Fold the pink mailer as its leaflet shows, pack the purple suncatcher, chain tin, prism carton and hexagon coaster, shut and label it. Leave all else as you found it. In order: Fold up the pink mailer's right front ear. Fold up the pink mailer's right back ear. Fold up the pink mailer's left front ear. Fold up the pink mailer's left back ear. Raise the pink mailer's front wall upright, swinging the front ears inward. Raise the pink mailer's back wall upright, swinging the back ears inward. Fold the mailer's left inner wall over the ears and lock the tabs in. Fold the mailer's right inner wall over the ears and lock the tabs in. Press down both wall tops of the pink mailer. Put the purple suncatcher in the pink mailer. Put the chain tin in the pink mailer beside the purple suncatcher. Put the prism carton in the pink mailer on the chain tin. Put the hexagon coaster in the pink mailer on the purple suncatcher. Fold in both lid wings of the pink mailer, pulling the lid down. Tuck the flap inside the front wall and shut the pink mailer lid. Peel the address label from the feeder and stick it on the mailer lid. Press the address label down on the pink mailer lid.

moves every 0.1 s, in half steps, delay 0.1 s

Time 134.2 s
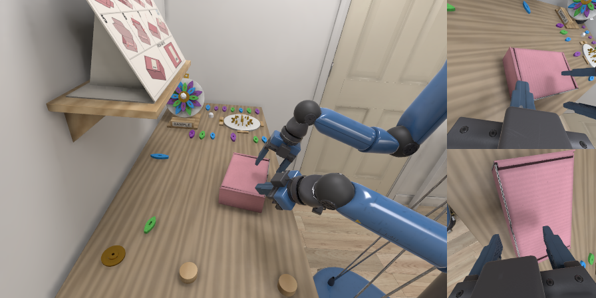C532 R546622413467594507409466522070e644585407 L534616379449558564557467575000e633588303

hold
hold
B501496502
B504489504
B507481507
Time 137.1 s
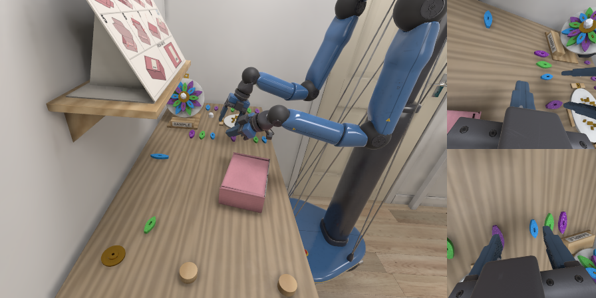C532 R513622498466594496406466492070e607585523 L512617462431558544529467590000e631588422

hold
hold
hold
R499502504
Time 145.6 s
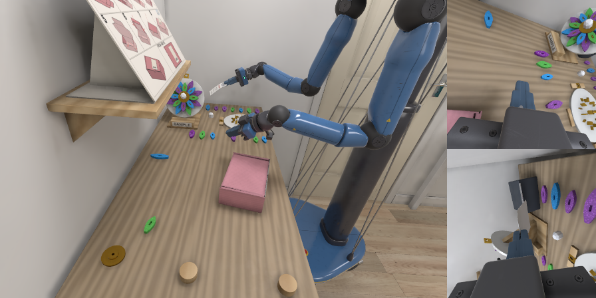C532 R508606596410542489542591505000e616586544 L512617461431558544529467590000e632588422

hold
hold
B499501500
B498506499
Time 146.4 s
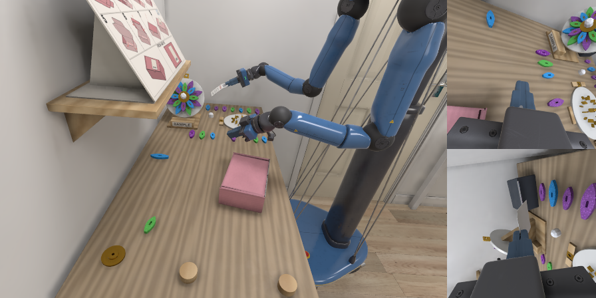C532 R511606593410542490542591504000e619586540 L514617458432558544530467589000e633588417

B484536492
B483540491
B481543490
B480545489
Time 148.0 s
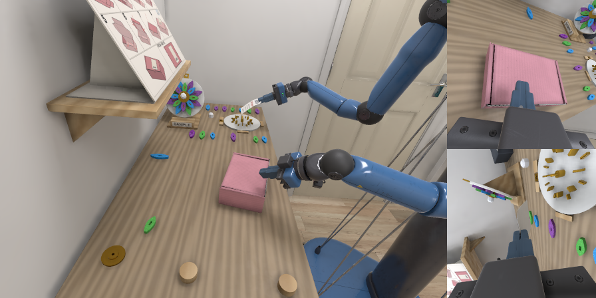C532 R552605531409542501542591500000e652586466 L539616396437558552540466585000e652588342

B494514496
B497508498
hold
hold
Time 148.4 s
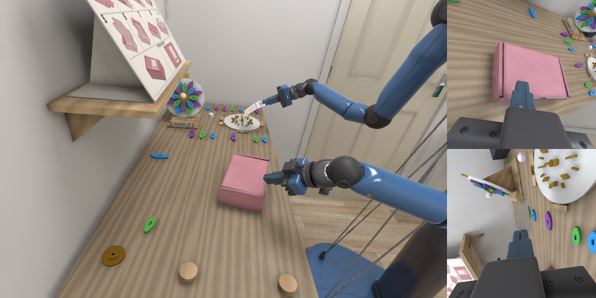C532 R555605525409542502542591499000e655586459 L541616391438558553541466585000e653588335

hold
hold
hold
hold
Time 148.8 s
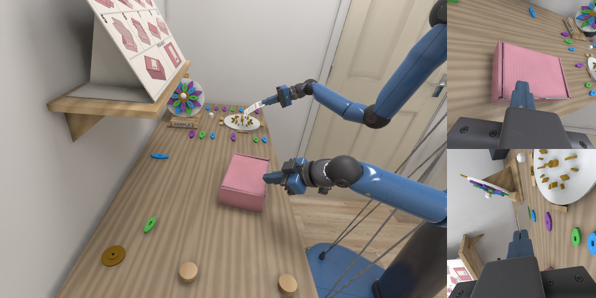C532 R555606526409542502542591499000e655586459 L540617391438558553541467585000e653588335

R495494458500502500500 L490500508485518502510
R487490419500506500500 L480500517468534503514
R483488402500506500500 L474498520462540503500
R485486400500506500500 L475500518462542503520
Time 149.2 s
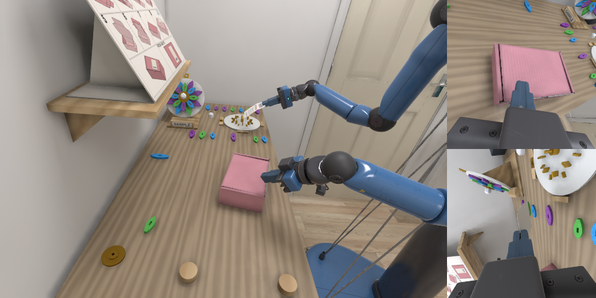C532 R553604514410542504542591498000e660588450 L538616393445565553555480581000e643588338

R485486400500506500500 L475498515461542505500
R486488402500506500500 L477498517461540505505
R488490403499504501500 L477498517462540503500
R486494404499504501500 L475496515462540503500
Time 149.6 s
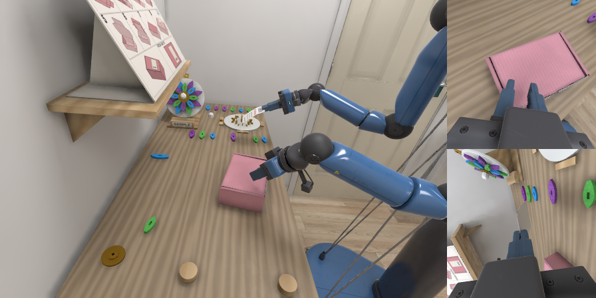C532 R550602495410543509543590496000e667588443 L533616397457576548576502565025e632587342

R485498403500506500500 L474496514462540503500
R485502403500506500500 L475498515462540503503
R485504403499506501500 L474498514463542505500
R486508402499506501500 L474496514463542505500
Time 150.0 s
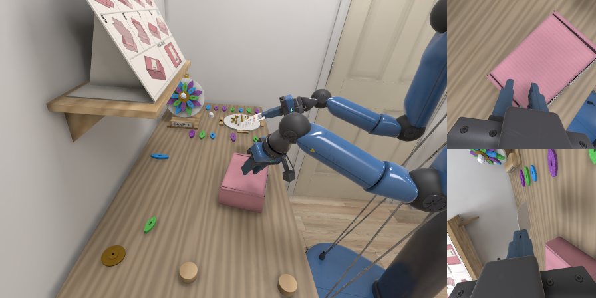C532 R547601474410543513542590494000e674588441 L527616400468588536592519535028e618583349

R486512402500504500500 L472494513461540505500
R486518404500504500500 L472494513461540505500
R485520406500506500500 L472496513462540503500
R485520406500506500500 L475496513466538505500
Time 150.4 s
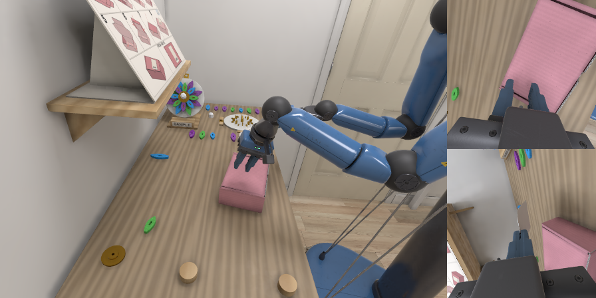C532 R544604452411542516542591493000e675588444 L521615403473595518596528498028e607576357

R485520406500506500500 L485496508479522503500
R486522404500506500500
R486522404497506500500 L499498499499500501500
R488520411497504500500
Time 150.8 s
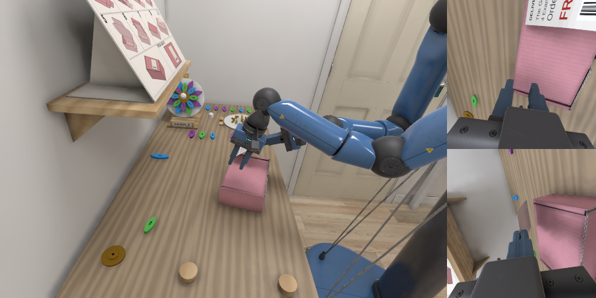C532 R540609431412542521541591491000e668588444 L518615405474596507593527476028e602572363

R493512445500502500500
hold
hold
hold
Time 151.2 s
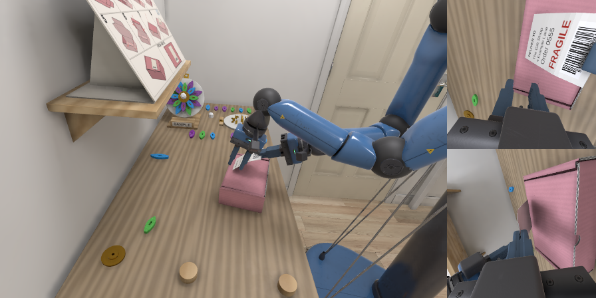C532 R538612419412542523541591490000e661588441 L517615405473596507593527476028e602572362

R501500501
hold
R497508500
R496520502
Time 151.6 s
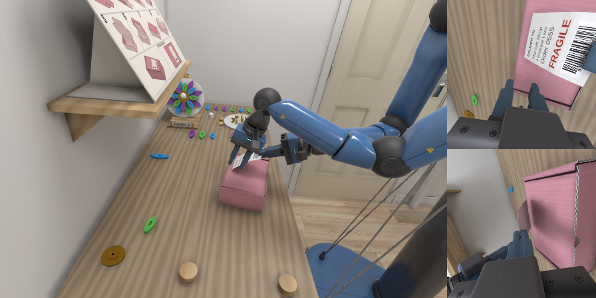C532 R538612419412542523541591490000e661588441 L518615405473596507593528476028e602572362

R500526503499498499500
R507528501
R513528498 L510504519500500497500
R514528496 L524514551500500494500
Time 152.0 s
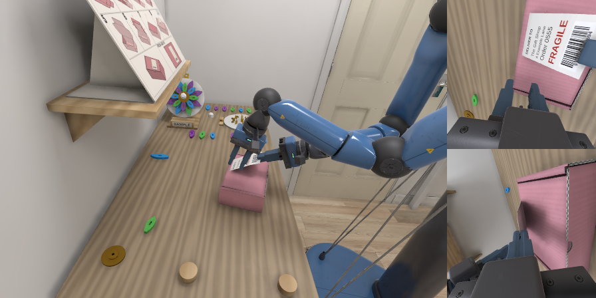C532 R538617419412543522542590490000e662588442 L517615405473596507593527476028e602572362

R513528498 L534522570500500492500
R510526498 L535528575497500489500
R507524498 L529536558495500482500
R504524498 L520550531493500472500
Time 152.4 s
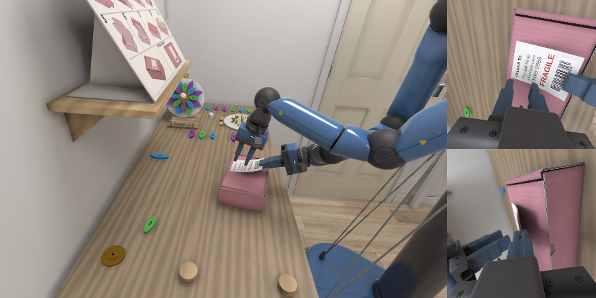C532 R541623419412543522541590490000e663588442 L524619418479598505595521476028e601569369

R503518500 L510550509496500475500
R501508499 L506538500498500487500
R501498499500500500510 L503524497
R501492499 L501510499
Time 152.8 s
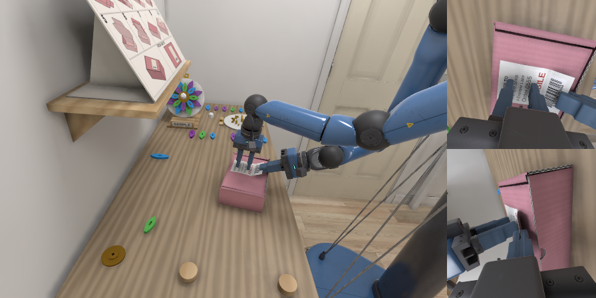C532 R541627419412543522542590490000e663588442 L527629422495600501597505476028e594561375

R501490499
hold
R507490498
R519486493
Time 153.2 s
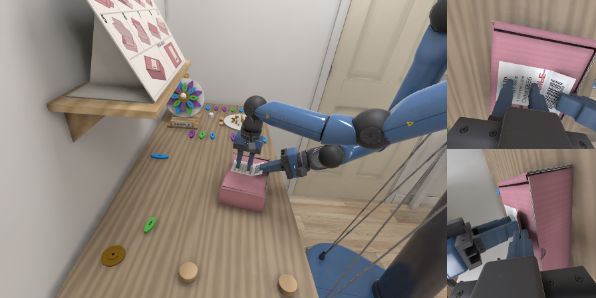C532 R542627419413544522543590489000e663588442 L527629422496600501597505476029e594561375

R533482490500500503511 L499508499
R546482488
R553480486 L499500499502500504500
R550478489 L508486497
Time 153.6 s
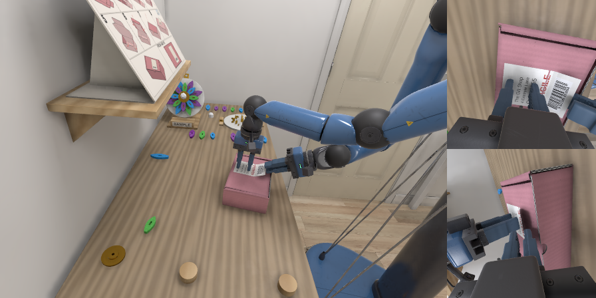C532 R548624417412543522542590489011e667588444 L527629422496600501597504476029e594561375

R552476487 L525480493
R556472486 L548486489
R546472488501500501518 L549500487
R524476494 L528512493
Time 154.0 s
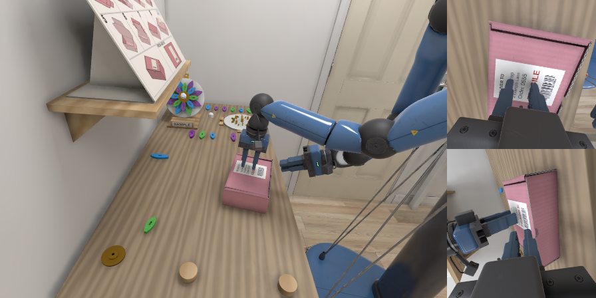C532 R561618414412543521541590490011e675587451 L534627420495600501597505476028e602569371

R503482500500500500537 L507520498
R496484502 L497522500
R497484500500500500540 L497516500
R499484499500500500527 L500512500
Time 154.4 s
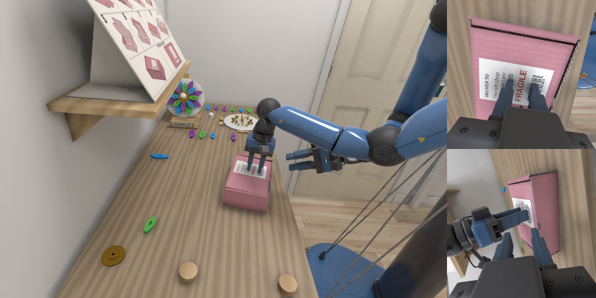C532 R562614413412543522541591490040e676587452 L536630420495600501597505476029e603570371

R499484499500500500530 L500500500
R497482500 L499478499
R499486501 L497456500502500504519
L499444501503500511500
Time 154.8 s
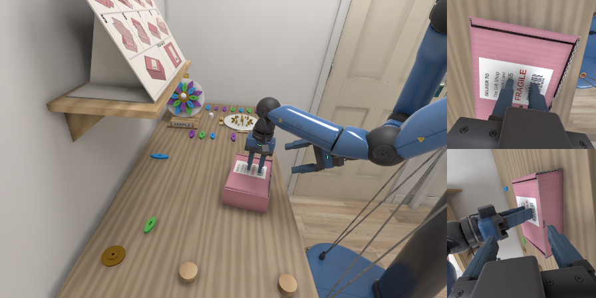C532 R562610413412543522541591490084e676587452 L536627420495600501597505476028e603570370

L503444500504500514538
L503446500504500517500
L501450499504500517540
L500452500504500517534
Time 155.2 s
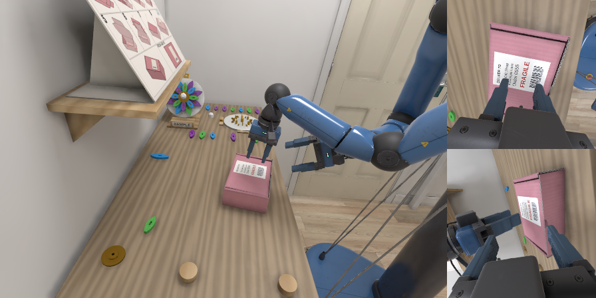C532 R562610413412542522541591490084e676587452 L536616420485599504596515476051e607573369

L499462501502500513500
L500482500
hold
hold
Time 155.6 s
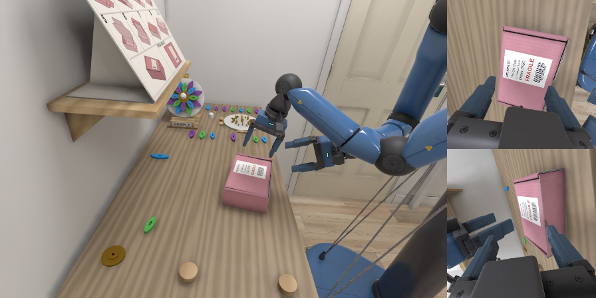C532 R562610413412542522541591490084e676587452 L536608420477597506594524476085e609574368

hold
hold
L499500501
hold
L499500501
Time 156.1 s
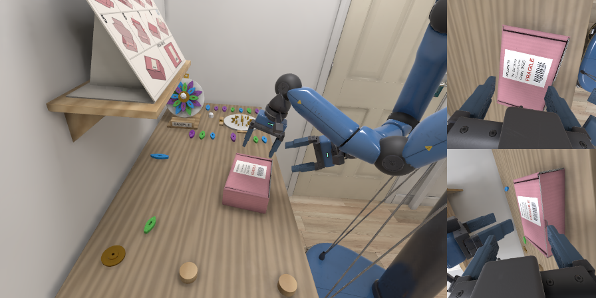C532 R562610413412542522541591490084e676587452 L536608420477597506594524476085e609574368

hold
hold
hold
hold
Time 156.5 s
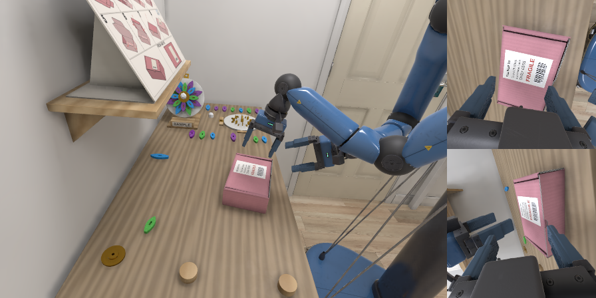C532 R562610413412542522541591490084e676587452 L536609420477597506594524476085e609574368

hold
hold
hold
hold
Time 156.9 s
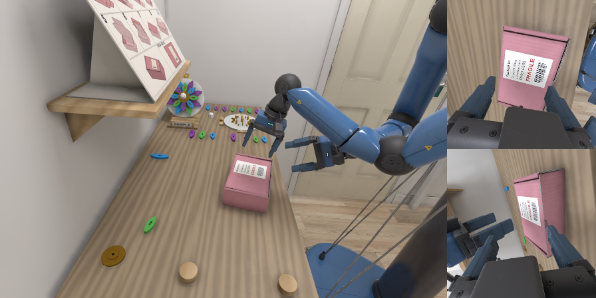C532 R562610413412542522541591490084e676587452 L536609420477597506594524476085e609574368

done
